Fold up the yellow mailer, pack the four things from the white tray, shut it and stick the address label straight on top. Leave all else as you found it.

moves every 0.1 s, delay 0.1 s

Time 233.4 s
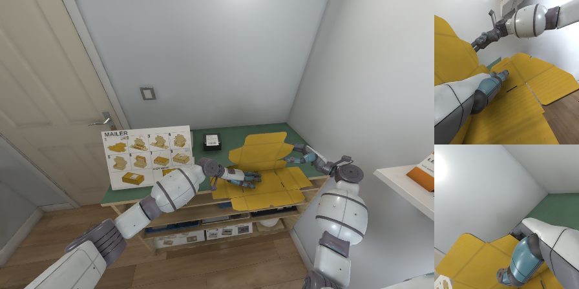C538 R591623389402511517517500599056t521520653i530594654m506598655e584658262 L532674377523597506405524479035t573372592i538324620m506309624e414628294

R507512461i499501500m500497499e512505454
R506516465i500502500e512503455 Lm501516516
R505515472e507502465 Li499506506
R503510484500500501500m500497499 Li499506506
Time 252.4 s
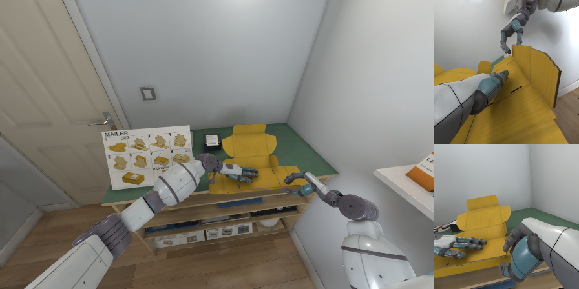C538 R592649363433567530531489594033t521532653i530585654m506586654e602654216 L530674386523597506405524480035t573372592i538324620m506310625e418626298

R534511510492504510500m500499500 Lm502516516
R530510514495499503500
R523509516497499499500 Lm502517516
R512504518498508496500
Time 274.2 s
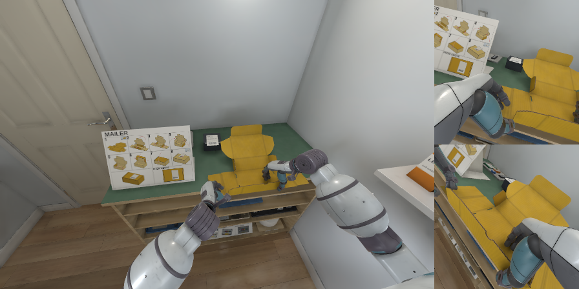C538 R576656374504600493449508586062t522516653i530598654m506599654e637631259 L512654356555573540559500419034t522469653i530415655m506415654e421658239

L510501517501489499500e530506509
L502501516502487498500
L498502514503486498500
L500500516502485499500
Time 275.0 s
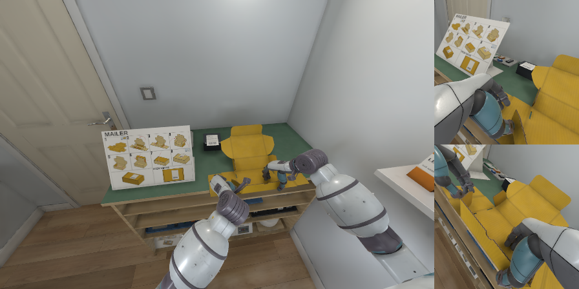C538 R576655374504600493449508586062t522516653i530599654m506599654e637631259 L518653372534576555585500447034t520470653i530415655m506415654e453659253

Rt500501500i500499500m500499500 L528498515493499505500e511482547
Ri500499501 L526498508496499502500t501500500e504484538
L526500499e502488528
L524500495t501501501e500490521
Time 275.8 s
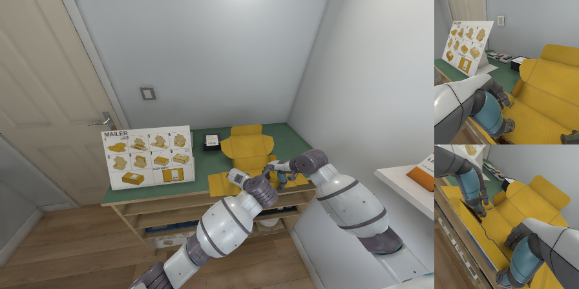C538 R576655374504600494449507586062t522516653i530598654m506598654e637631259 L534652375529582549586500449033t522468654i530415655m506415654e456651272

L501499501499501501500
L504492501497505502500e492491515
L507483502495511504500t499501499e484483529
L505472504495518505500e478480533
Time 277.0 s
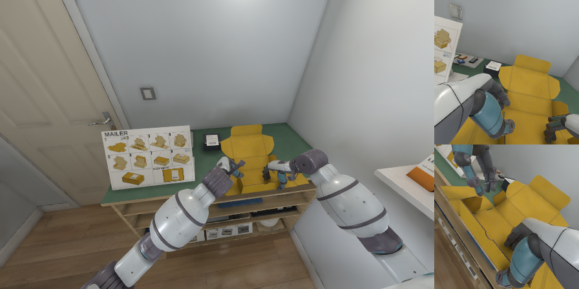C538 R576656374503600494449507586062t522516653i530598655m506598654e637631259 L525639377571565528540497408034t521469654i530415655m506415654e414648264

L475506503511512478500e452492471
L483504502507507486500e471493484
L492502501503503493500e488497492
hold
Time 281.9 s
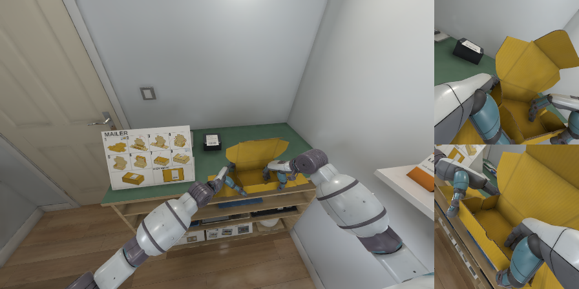C538 R576655374504600493449508586061t522516653i530597654m506598654e637631259 L534654377591541508509500400119t521529643i530346636m506352645e408645264

Rt500501500i500502500m500501500 Lt500500502i500503502m500504501
Rt500499500i500505500m500502500 Lt500502498i500508504m500508502
Ri500506500 Lt500494501i500512506m500512504
Lt500488504i500512505m500511503
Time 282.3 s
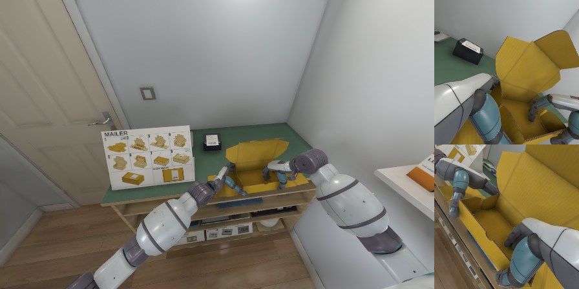C538 R576656374504600493449508586062t522516653i530597654m506600654e637631259 L534654377591541508509500400119t521529643i530351639m505355645e409646264

Ri499507501m500502501 Lt500487505i500507503
Ri499508501 Lt500488505i500507504m501511504
Ri499508501 Li500506504
Ri500509501 L503501500t500489504i500507504m501512504
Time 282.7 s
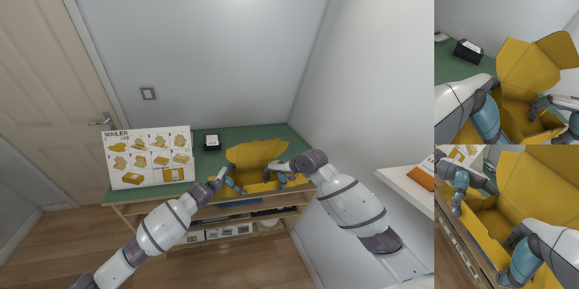C538 R576655374504600493449508586063t522515653i530598654m506600654e637631259 L534654377591541509509500400119t522524646i530354641m506356646e409646264

Rm499502501
Ri500509501 Lt499489504
Ri500509500e491508500
Ri500509500e479518499
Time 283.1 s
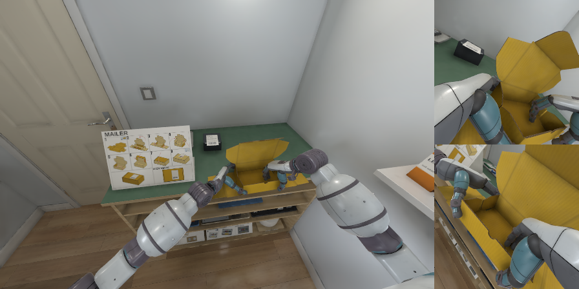C538 R576655374504600493449508586065t522515653i530600655m505601655e636632259 L534655377591541509510500400119t521523646i530354641m506357646e409646263

Ri500509500m500502500e471524499
Re469525500
Re468524501
Re468522502
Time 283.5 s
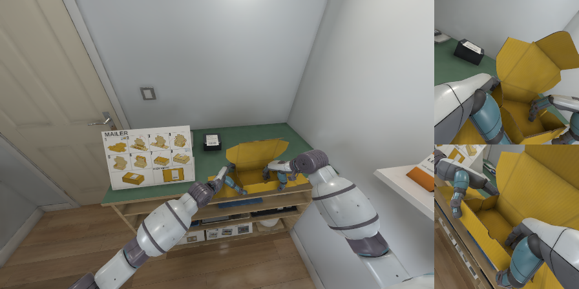C538 R576655374503600494449507586066t522515653i530602655m505602655e624642258 L534654377591541509510500400119t521523646i530354641m506357646e409646263

Re467520503
Ri500506500e468518503
Li500506503m500512504
Rm501501500e491505503
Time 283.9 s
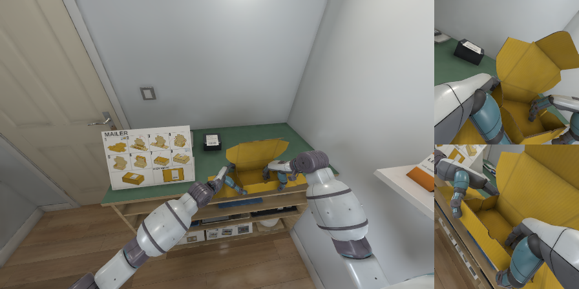C538 R576655374503600494449507586066t522515653i529602655m505602655e613649258 L534655377591541509510500400119t521523646i530355641m506357647e409646263

Ri501505499m501500500
hold
Ri501505500
hold
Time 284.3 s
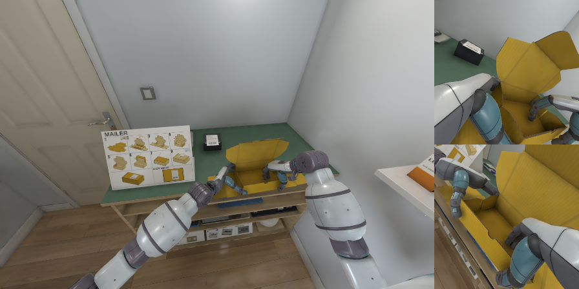C538 R576655374504600494449508586067t522515653i530603654m506602654e612649258 L534654377591541509510501400119t521524646i530355641m506357647e409646263

R501501499498498499500t500503500i500498501m500498501
R502494499498494499500t500504500i500495500m499495500 L503502501
R502484499499493499500 L502503503i500504502m500512503
R502474499t499499500i500495500 L500503504t499484504i499507504m500515504
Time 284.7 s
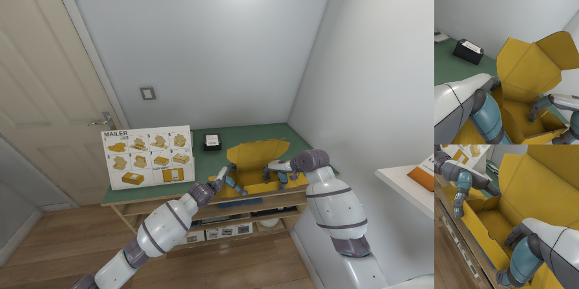C538 R576652373505600493444509583060t522517653i530599654m506598654e614647260 L535654377591541509509501400119t522525645i530356642m506358648e409646263

R500467499500497500500t500504500i500499500
R498460499502496500500t500511499i499494500m500497500e506491518 L500503501
R496461500506491500500t501518498i499491499m501495499e505492514
R492470501511484501500t500514498i500493499 L500504500
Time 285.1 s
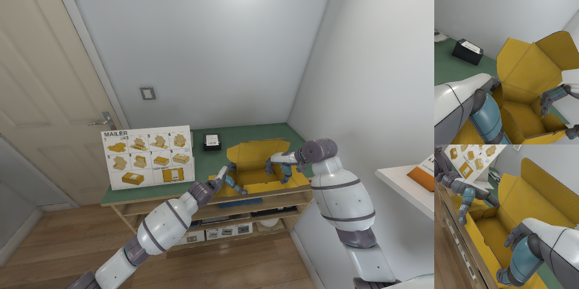C538 R576637373506600498438505579046t522527652i529593654m506594654e617644266 L535654378591541509509501400119t522525644i530356643m506360649e409646264

R490481502515478501500t499493501i500504501m500502501 Lt499483506i500505503m499512504
R489488502517474501500
R488490503519473501500i500505501m500503501e504501490
R488491504520473501500e501502490
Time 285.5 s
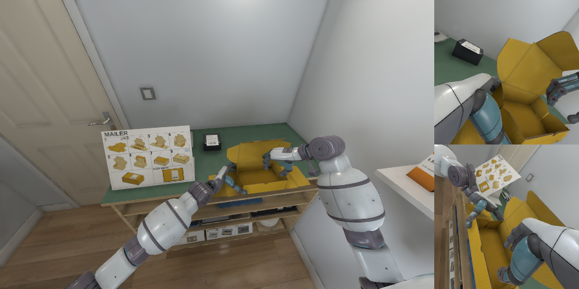C538 R571630375502597523415489552054t521521653i530596655m506596655e620643264 L534655378591541509509501400119t521525645i531355643m506359650e409645265

R487493504521475499500e500503490
R487493506524478496500e499503489 Lt500482506i499505502m499512502
R486495508526481494500e497505486
R487495510528483494500e495506485
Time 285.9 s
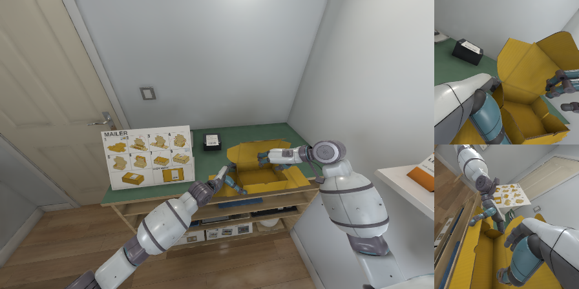C538 R565627378494585552403483517055t521520653i530596655m506596655e620644259 L534655378591541509509501400119t522525645i531356643m507360649e409645265

R487495511529484493500e494507485
R488495514530485493500e492508486
R489491518529488495500e489508491 Lt500481506i499504502
R491489524528492497500e485509496
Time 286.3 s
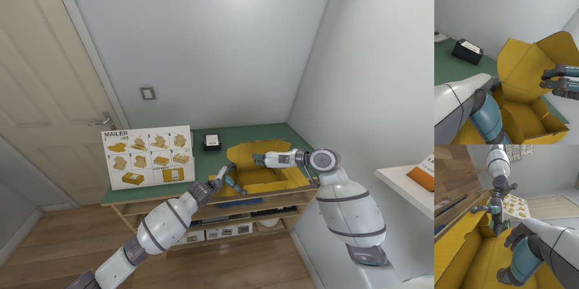C538 R559623385486558580401490490055t521520653i530596655m506596655e617647254 L534655378591541508509501400119t522525645i531355643m507359649e409645265

R493490526522496498500e485508503
R495494524512498499500
R496498523
R496501525
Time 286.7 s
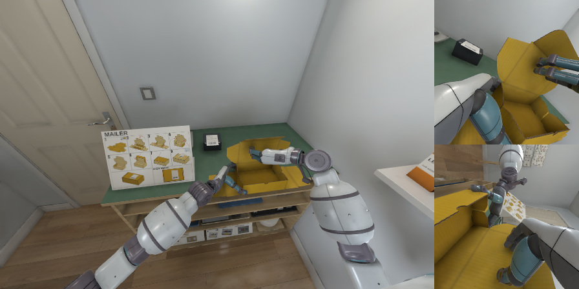C538 R556619395483541590401494484055t521520653i530596655m506596655e613648258 L535655378591541508509501400119t523524645i531355643m507359649e409645265

R495503528
R495505530m499501500e490499524 Lt498481506m499513503
R494508529
R495511527 Lt495481506
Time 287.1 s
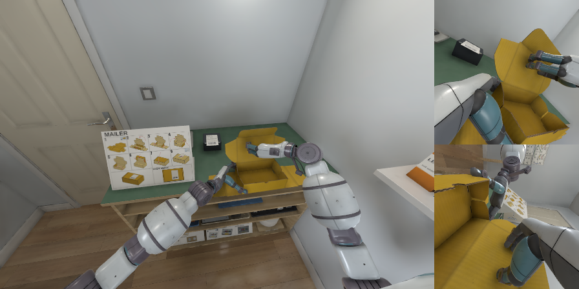C538 R554621407483541590401494484056t522520653i530596655m506596655e609648268 L535655378591541509509501400119t525524646i530354642m506359649e409645265

R496510521
R498506512 L500504500
Lt494481505
hold
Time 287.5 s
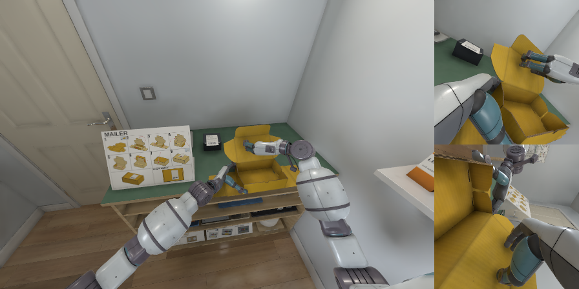C538 R553623412483541590401494484056t521520653i530596655m505597655e608647272 L535655378591541509509501400119t524524646i530354642m506359649e409646264

hold
R505497487499501500500
R510492472497502501500e510502478
R516490455492503501500e517500470
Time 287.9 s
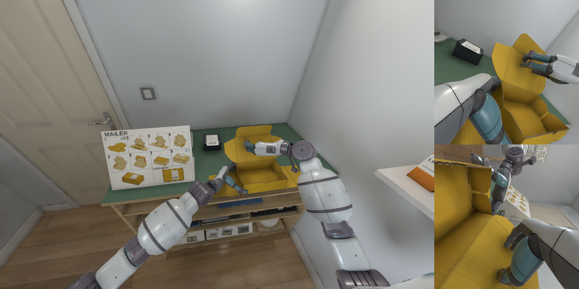C538 R555621407484543589401494486056t521520653i530596655m505597655e610647267 L535655378591541509509501400119t522523645i531354642m507358649e409646264

R520491447485504502500e522497469
R523496444478506504500e525493471
R525499447473509507500e523492475
R529502455469516511500e515495479
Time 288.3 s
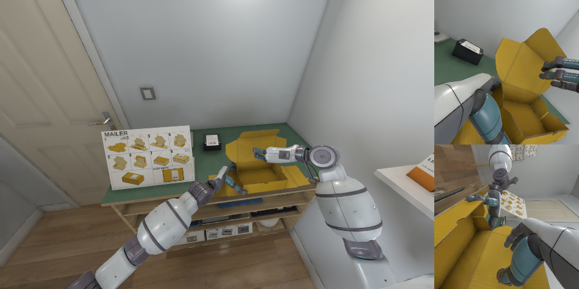C538 R564620384489564576401486497056t521520653i530596655m505597655e619646255 L535655378591541509509501400119t521523645i530354642m507358649e409645265

R532503464468523515500 Lt498480506
R532505473470531518500
R529505481474536518500e486511484
R524506488479541517500e473518487
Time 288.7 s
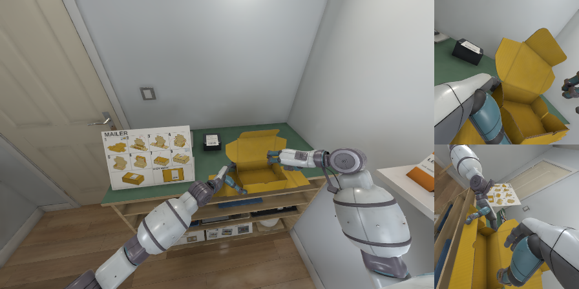C538 R577623371495588547415471544056t521520653i530596655m505597655e618647248 L534655378591541508509501400119t521523645i530354642m507358649e409645265

R521505494483544516500e463521491
R519505497486546515500e457522497
R520504498488547514500e454520505
R521506498490546516500e449520505
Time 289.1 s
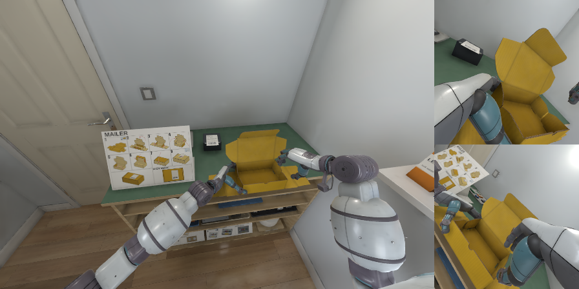C538 R586625368498596529466472590056t521520653i530596655m505597655e602656247 L535655378591541508509501400119t521523645i530354642m507358649e409645265

R524505498495545518500e444518503
R527507497503543521500e453515484
R530510496510542522500e472510461
R532511495515541523500e488504447 Lt499479506
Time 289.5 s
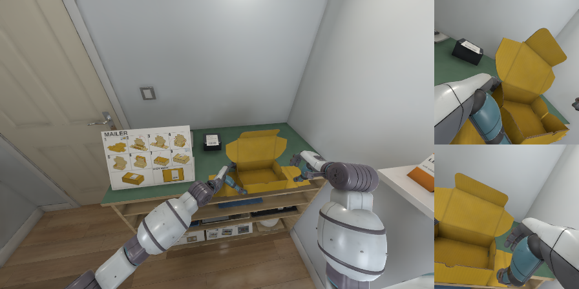C538 R596628368487593534532471590056t521520653i530596655m505597655e584662241 L535654378591541508509501400119t521523645i531354642m507358649e409645264

R532510496518540523500e490501447
R532512496520539523500e481502454
R534514497521538524500e471503463
R541520496525534525500e471501465
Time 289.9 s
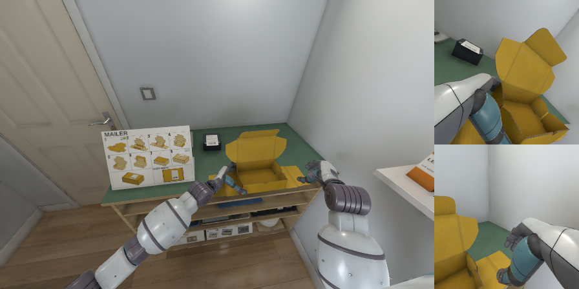C538 R609631368484574565582473551056t521520653i530596655m505597655e578662223 L535655378591541508509501400119t522523645i530354642m507358649e409645265

R548525496529529524500e474499466
R550535494529524522500e476499469
R545540493526519519500e475499478
R531550490518512512500e481498480
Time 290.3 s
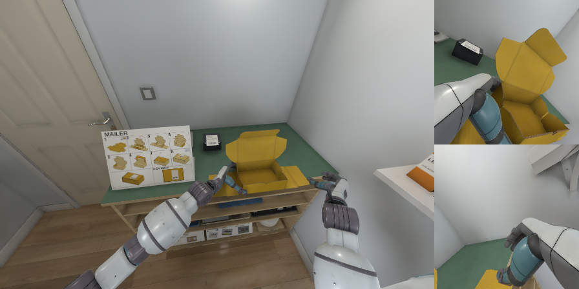C538 R628642367492540591599491512056t521520653i530596655m505597655e570662211 L534655378591541508509501400119t521523645i530354642m507358649e408645265

R517557490510507506500e488497481
R507559495e493498488
R501553504502501501500e492501501
R497539517e494504515
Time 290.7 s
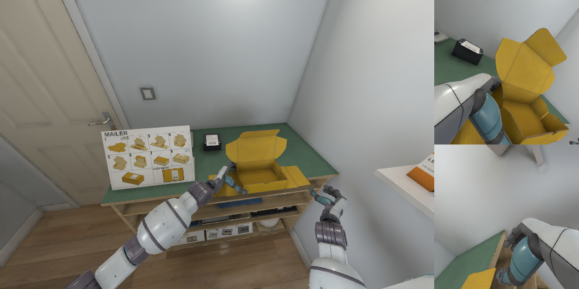C538 R633664366496531595600496506056t521520653i530596655m505597655e567661206 L534655378591541508509501400119t521523645i530354642m507358649e408645265

R495522528e502505524
R495506532e507504528
R496500528e506503524
R499490517e508502514 Lt500479507m498515503
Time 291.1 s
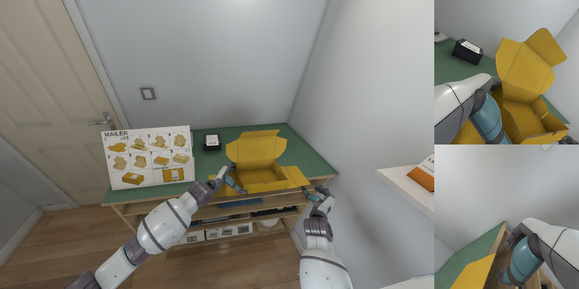C538 R631669377496531595600496506056t521520653i530596655m505597655e568663216 L534655378591541508509501400119t521523645i530354642m507358649e409645265

R501479507e516499503
R500467501499497500500
R496456502500492500500
R488452502500488500500
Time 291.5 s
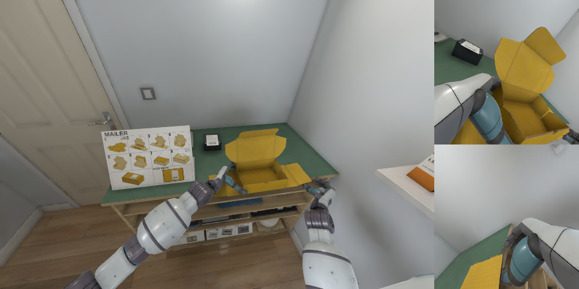C538 R630657379492531595599496510056t520520653i530596655m505597655e580661215 L534655378591540508509501400119t522524646i529353642m507358649e409645265

R478451502500485500500t501499500e570478484
R467454501500483501500t502499500 Lt498477506i501507503m498514503
R459460500500484501500t502498500
R454469497500490500500t502497500e521490496
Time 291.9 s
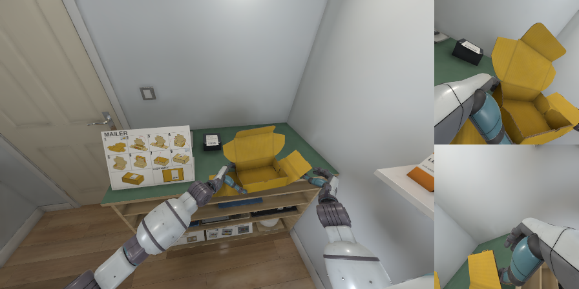C538 R617638379472531591595497531055t521521653i530596655m505597655e603653210 L534654378591540508509501400119t522523646i529353641m507357649e408645265

R453477495
R456484494
R462490495499500500500t501498500
R469498496496500499500e484507504 Lt498480506i501506503m498516503
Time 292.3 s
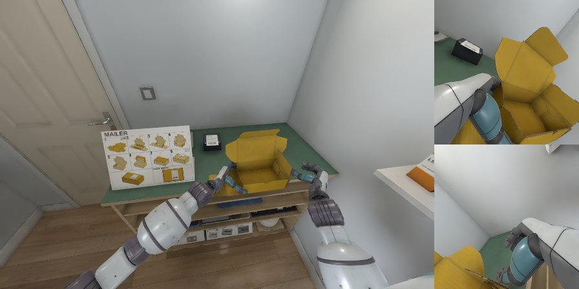C538 R599631377469532590594496534056t522520653i530596655m505597655e597655211 L535655378591541508508501400119t522522646i530354642m507357649e409645265

R472504499493502498500e488506510
R475509505486504496500e491508526
R475513510478506494500t500496500e490510545
R479517514474507493500t499496500e490510556
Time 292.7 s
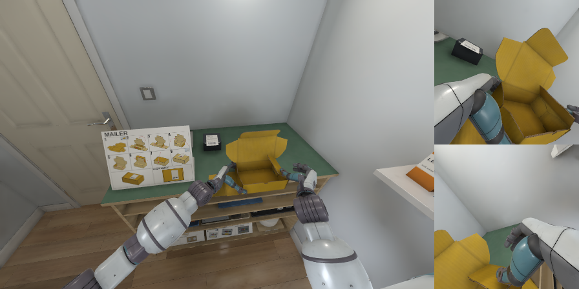C538 R589634377476549584596497529055t524521653i530596655m505597655e592659220 L535655378591541508508501400119t521522646i531354642m506357649e408645266

R484520515474507493500t498496500e488508560
R491522515475507494500t497497500e488505558
R496522514477507495500e489502553
R497520512485504497500t496498500e492500533
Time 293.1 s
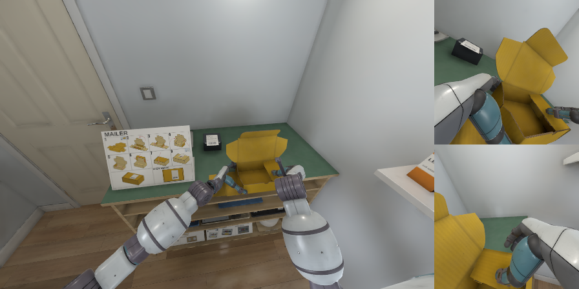C538 R585643381488575565598498520058t523518653i530596655m505597655e587661242 L535655378591541508508501400119t522523646i531354642m506357649e408645265

R497520508t496500500e495500511
R496520504e496501499
R497518503t497502500e497501497 Lt499479506i500506503
R498512503
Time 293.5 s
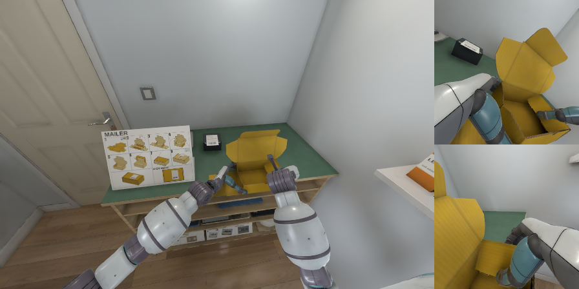C538 R583650383490579561598498519059t521517653i530596655m505597655e585661244 L535655378591541508508501400119t522523646i531354642m506357649e408645265

Rt498502501
R501502501t499502501
Rt499503500
hold
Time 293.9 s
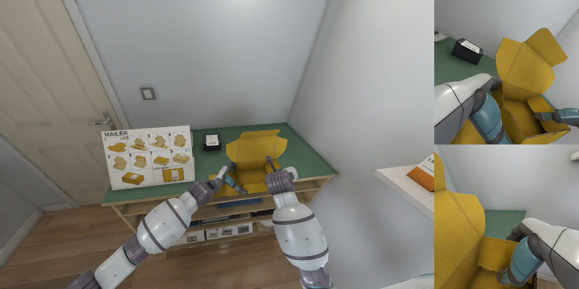C538 R583651384490579561598498520058t520518654i530596655m505597655e585661244 L535655378591541508508501400119t522523646i531354642m506357649e408645265

Rt500503500
R501501502500501499500t501501500i500497500m500497500 Lt499481506i499505503m498515503
R501502508501502498500i500494500m500495500 L500502501499499500500t499483505
R500502515503502497500m500495500 L500501501499498500500t499484505m498514503
